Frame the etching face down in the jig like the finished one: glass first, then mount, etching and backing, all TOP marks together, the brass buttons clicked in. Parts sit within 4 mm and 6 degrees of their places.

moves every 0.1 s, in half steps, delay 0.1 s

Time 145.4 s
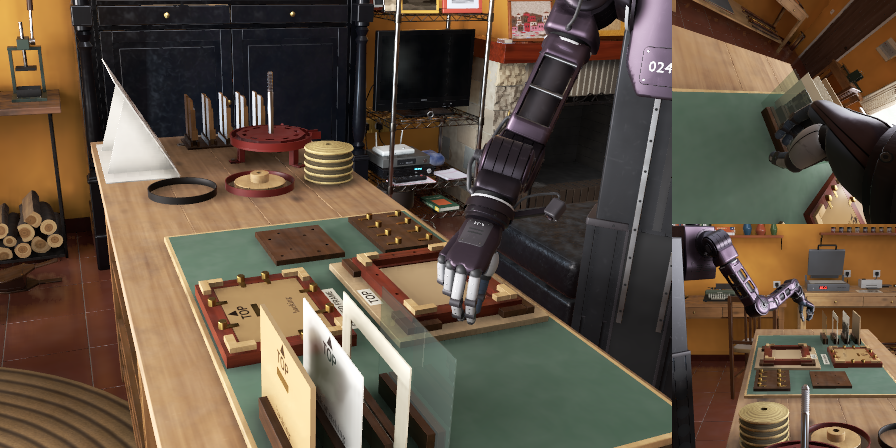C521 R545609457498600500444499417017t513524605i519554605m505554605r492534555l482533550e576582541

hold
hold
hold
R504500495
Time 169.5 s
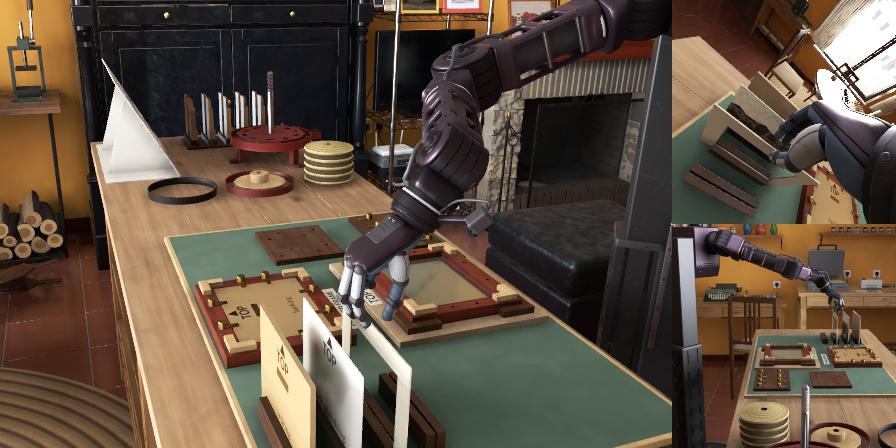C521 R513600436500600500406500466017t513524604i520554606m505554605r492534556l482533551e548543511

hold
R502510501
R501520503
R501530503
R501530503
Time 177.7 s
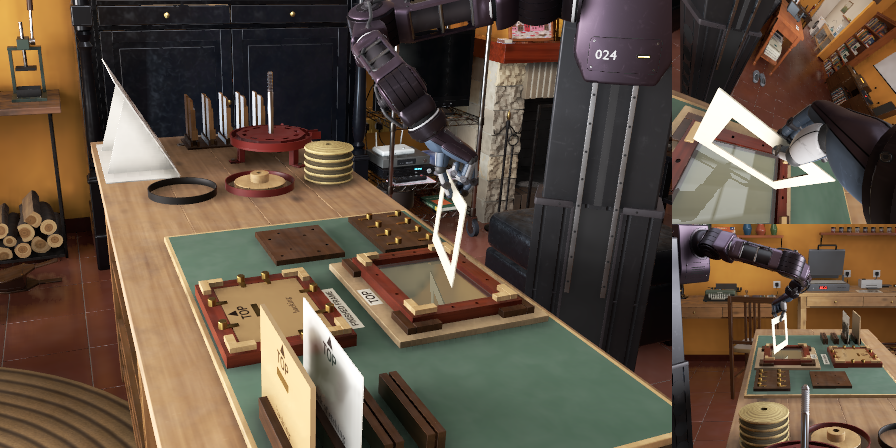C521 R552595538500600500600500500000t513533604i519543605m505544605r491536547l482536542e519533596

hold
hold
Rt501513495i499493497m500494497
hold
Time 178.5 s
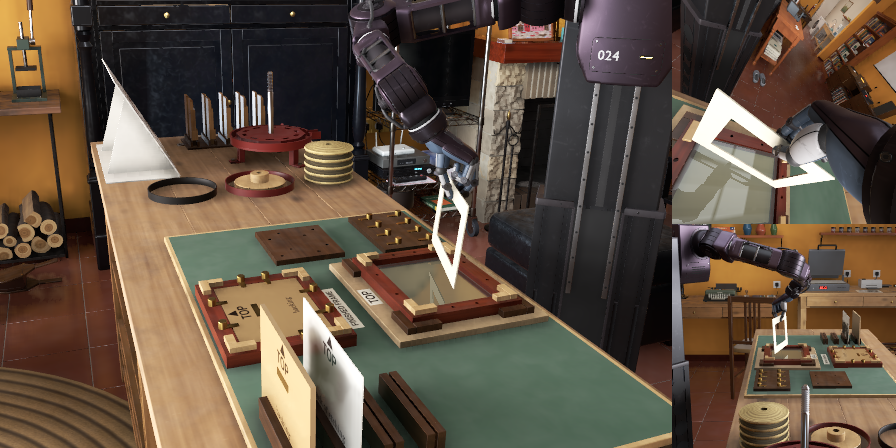C521 R552595537501600500600499500000t512533604i520543605m505544605r491536547l482536542e519533596

R512502496500496500500
R512502496
R508500496
hold
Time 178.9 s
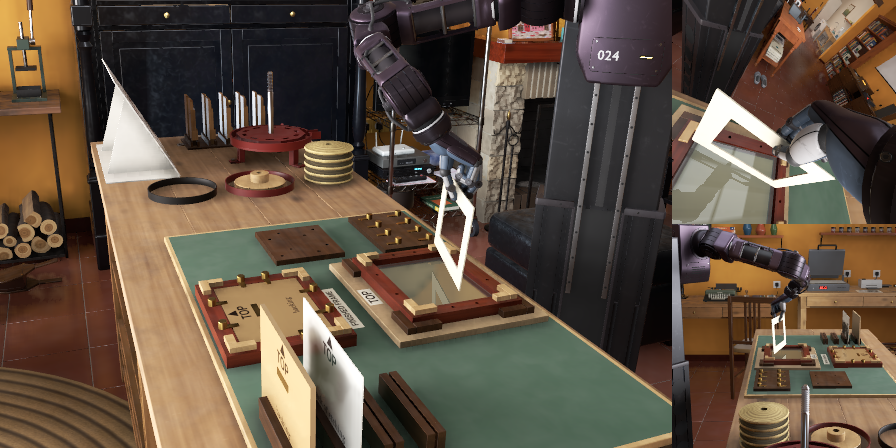C521 R554595537501600500600499502000t512533604i520543605m505544605r491536547l482536542e520533595

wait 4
R503500499
hold
hold
hold
R510506501497504501500
R516510504493508502500
R516514504
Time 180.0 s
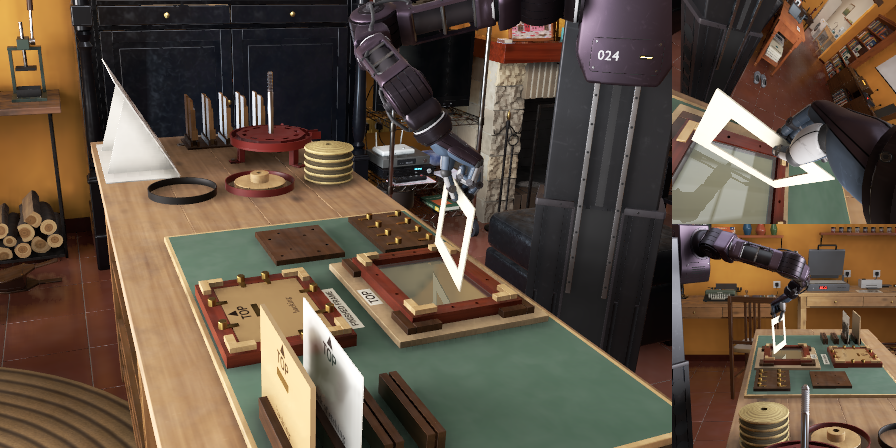C521 R555596536500600498600500499000t512533604i520543605m505544605r491536547l482536542e520534596

R511514504496504501500
R508514503
R504514501
R508514503500494500500
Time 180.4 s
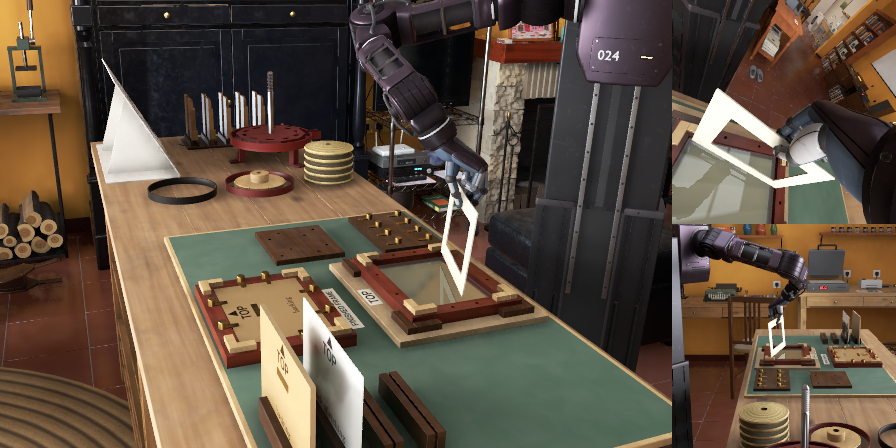C521 R556599537500600496600500497000t512533604i520543605m505544605r491536547l482536542e520534597

R511510504500488500500
R519504507500480500500
R524502509502472501500t503513495i497492497m500494496
R526500509500470500500
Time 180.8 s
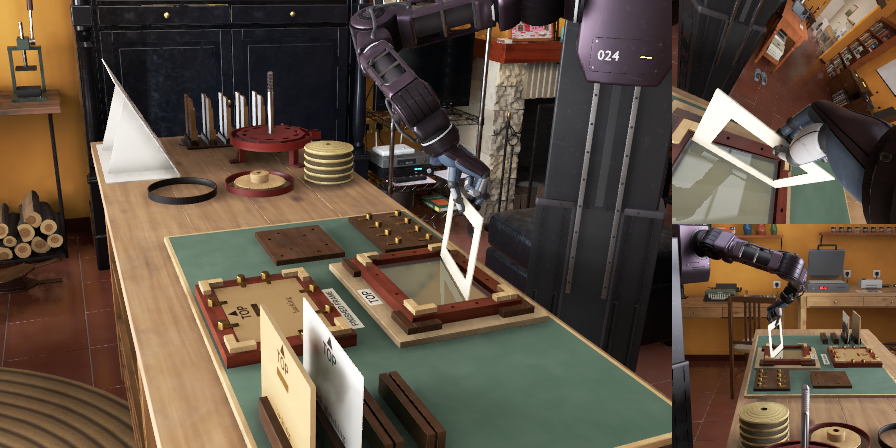C521 R558601538500600496600500507000t512533604i520543605m505544605r491536547l482536542e520536595

R524500511500472500500
R518502509500478500500
R514504507502484501500
R509504503
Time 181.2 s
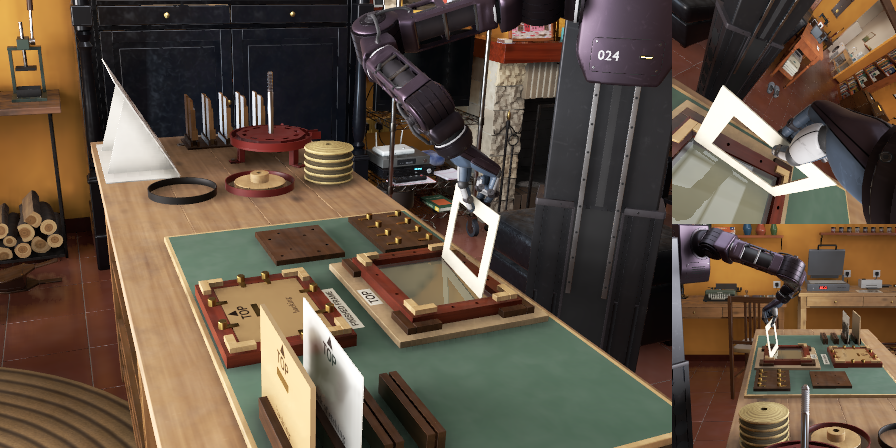C521 R562601540501600497597500525000t513533604i519543605m506543604r491536547l482536542e521538592

R506504502500496500500
hold
hold
hold
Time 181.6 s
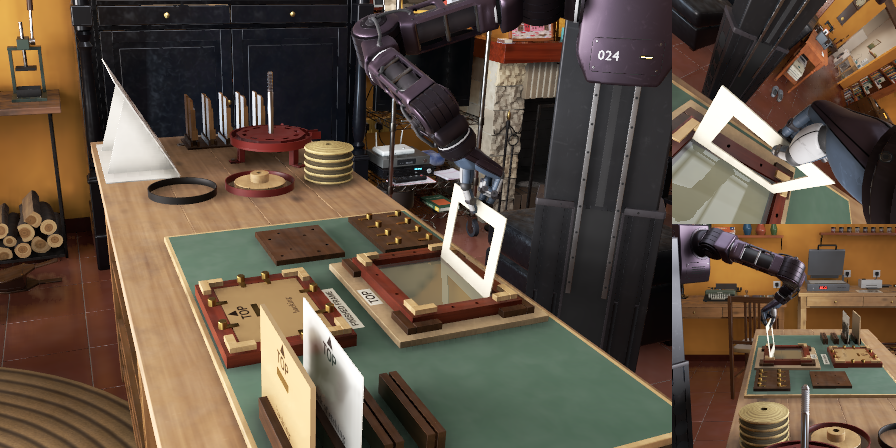C521 R563602540501600497596500527000t513533604i519543605m506543604r491536547l482536542e521539592

R503496499
R503494499t501513495i499492497m499495498
R503496499500498500500
R504500501502496501500
R506502502502492501500
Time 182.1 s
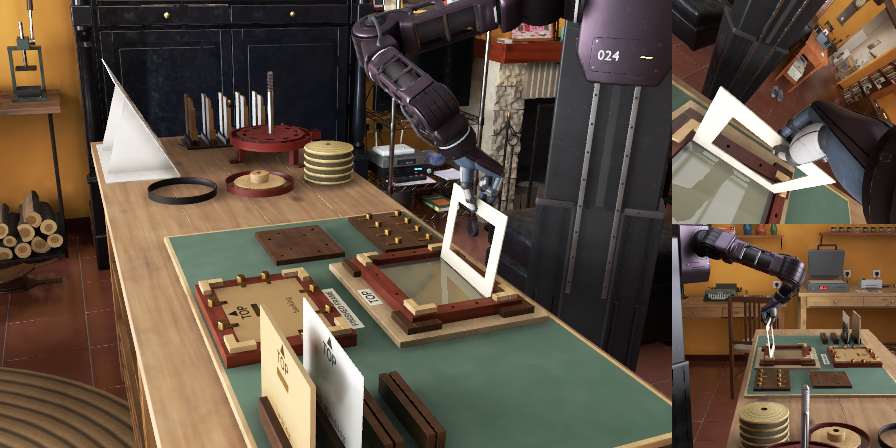C521 R563601540501600497596500528000t513533604i520543605m505544605r491536547l482536542e521539591

R509504503502490501500
R508504503
R506504502
hold
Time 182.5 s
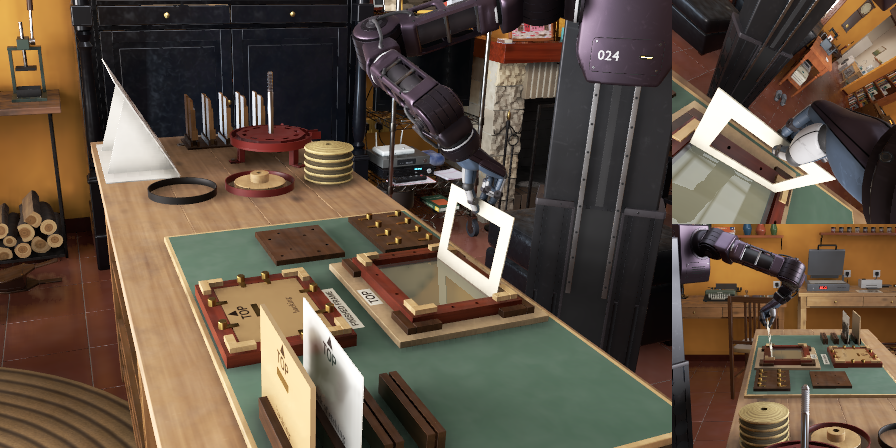C521 R564602541501600498594500533000t513533604i520543605m505544605r491536547l482536542e521539590

hold
hold
R495504496500502500500t501507498i499496499m500497499
R486504493500506500500t500499500i500499500m500499500
R479504488500514500500t500498500i500502500m500502500
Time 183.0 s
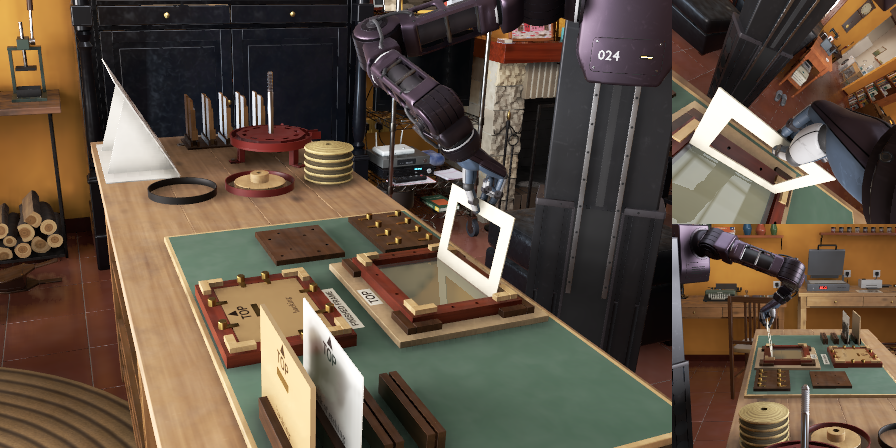C521 R563602541501600498595500532000t513533604i520543606m506544605r491536547l482536542e521539590

R474506484502522501500t500499500i500500499m500500499
R471506481502530501500t500499500i500505501m500502500
R471508481501534498500t500501500i500503500m499500500
R469510480499538496500t500489500i501514499m500512501r500500501l500499501
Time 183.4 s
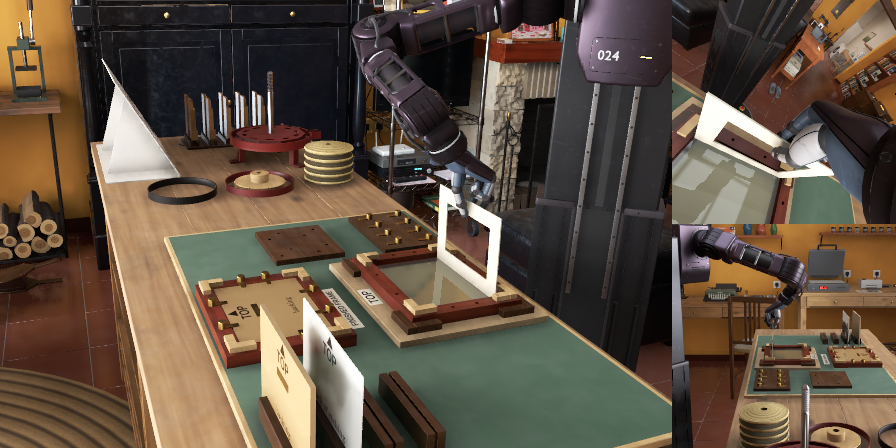C521 R558603538501600499599499516001t512530604i519543606m506546605r491536547l482536542e521539592

R466512477501542492500t500494500i501510499m500506500r500500503l501497502
R463514474501546490500t500488500i500515499m500512500r500499503l501497504
R461516473498548487500t500498500i500506500m500504500r500498505l500499504
R461518473497546484500t500494500i500509500m500509500r500499503l500500503
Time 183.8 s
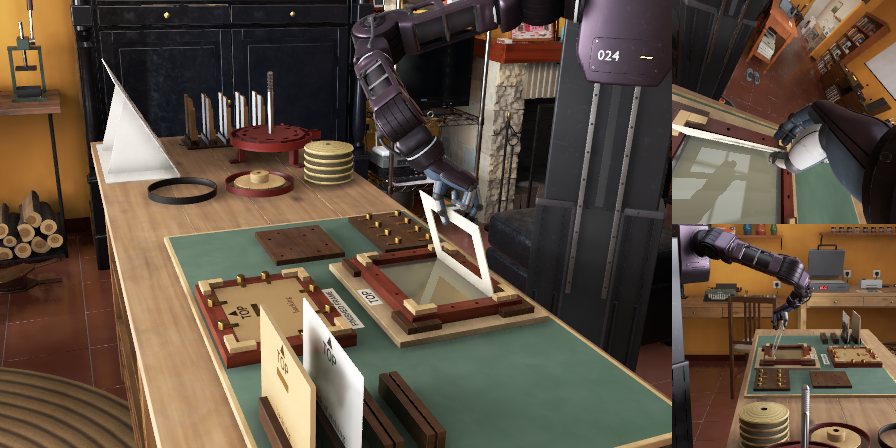C521 R551606533507600499599493487023t512521605i520556605m505556605r491535550l482533545e521539595

R462522476494546481500i500505500m500505500r500500503
R462526476493546483500t500493500i500507500m500507500r500500502l501500501
R464526476493542485500t500496500i500504500m500504500l501500501e504512506
R470528478492538487500t500494500i500505500m500505500r500500501l500500501
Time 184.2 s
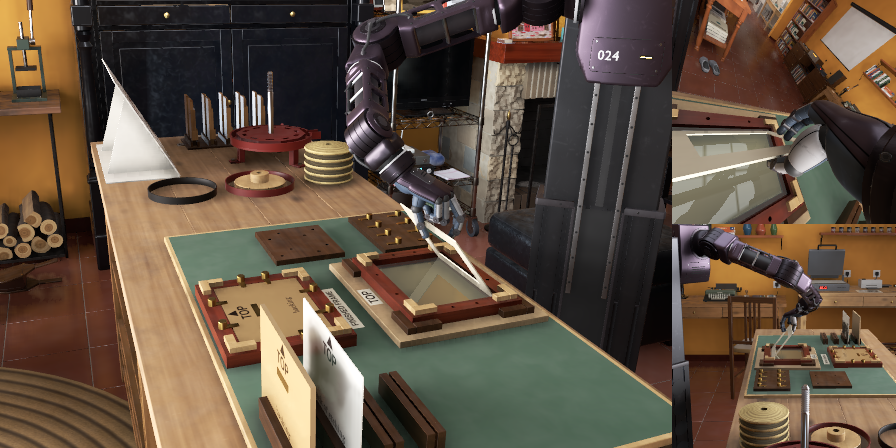C521 R543611528518598492588480457036t512515605i520563605m505564605r491535554l482533548e522542596

R471532481491534488500i500504500m500504500r500500501l500500502
R474534484493528491500t501494500i500505500m500505500
R477534487495522496500
R482534491498514499500r500499501
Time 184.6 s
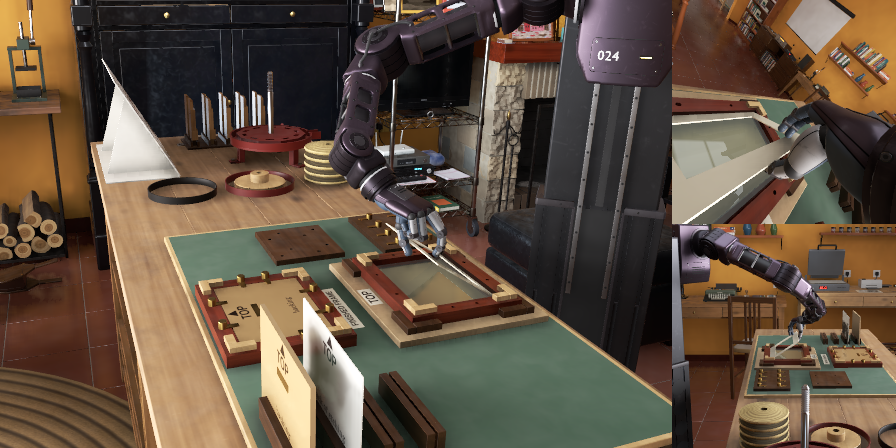C521 R537617524523596482575471441047t512509605i520569605m505569605r491534555l482533550e524547596

R485534495498508499500t500499500
R489532496
R492530497
R494526498
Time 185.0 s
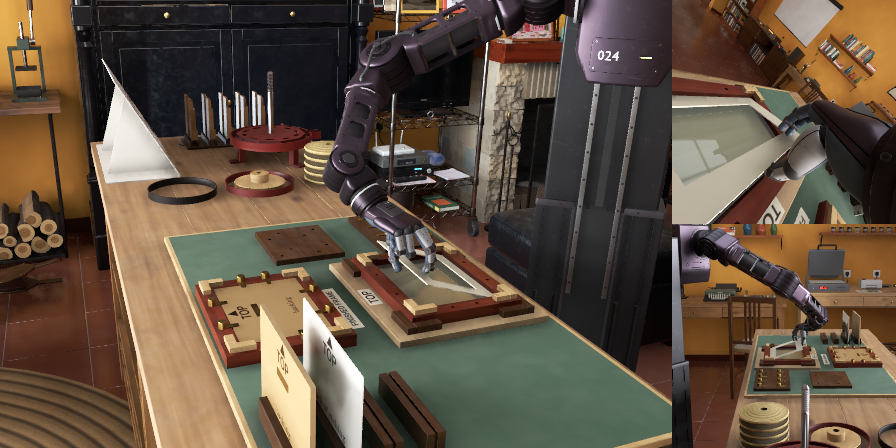C521 R533624523523595480572470437050t513508605i520570605m505570605r491534556l482533550e527552593

R496522499
R496514499
R496506499
R494506498
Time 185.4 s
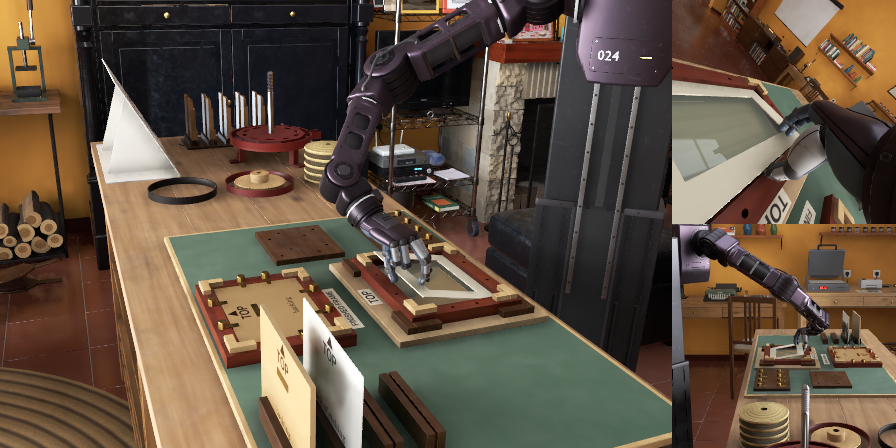C521 R532627522522595480572470437049t513509604i520570605m505570605r491534556l482533550e528554591

R495504496
R493500495
R491498495t497496500
Rt496496500
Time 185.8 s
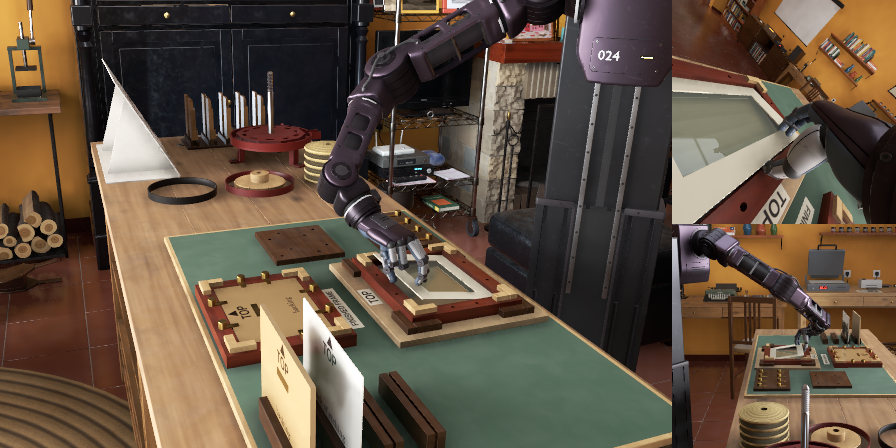C521 R531627522522596480572470437047t514510604i520570605m505570605r491534556l482533550e528554590

R501498498t497496500
hold
Rt498497500
hold
R503494499502500501500
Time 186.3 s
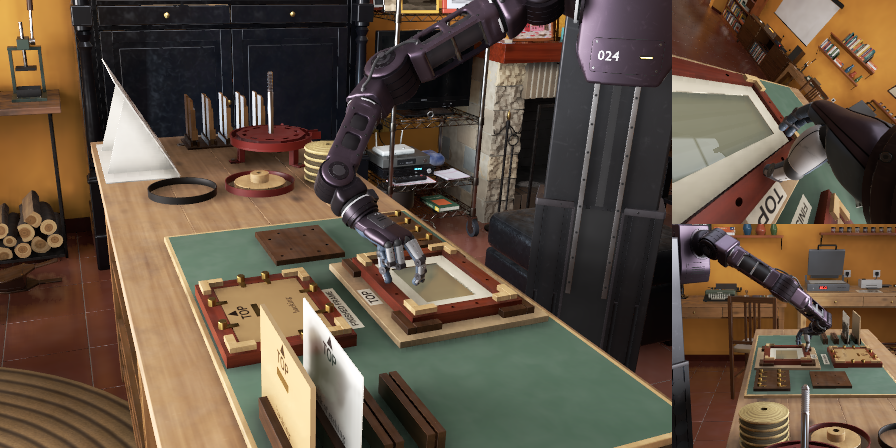C521 R530627521522595480572470437050t512508605i520570605m505570605r491534556l482533550e528554590

R501482496
R501476496502502501500t501511500i500488500m500488500
R499480497500504500500
R500488500500504500500t501511500i500488500m500488500
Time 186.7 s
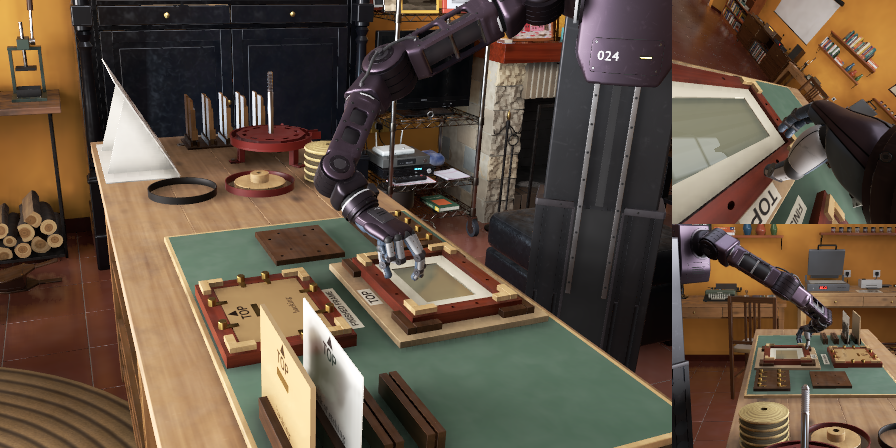C521 R530624521522596481571471436035t512514605i520561605m505562606r491534556l482533550e527552591

Rt501511500
Rt501500500i500499500m500499500
Rt501505499i500496499m500496499r500500499l500500499
Rt500504500i500498500m500498500r501500500l501500500
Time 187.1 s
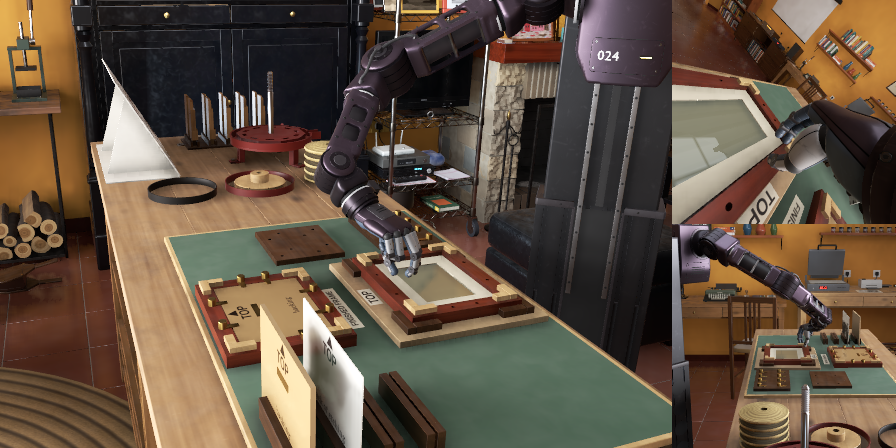C521 R530623521522596481570471435023t513520605i520556605m505556605r491534556l482533550e526551592

Rt500506499i500497500m500497499r500500499
Rt500510497i499496499m500496498r500500498l500500498 B501501500
Rt499500500i500500501m500500501r499500500l500500501 B504504500
Rt500498501i500501500m500501501r500500501l500500501 B511510500
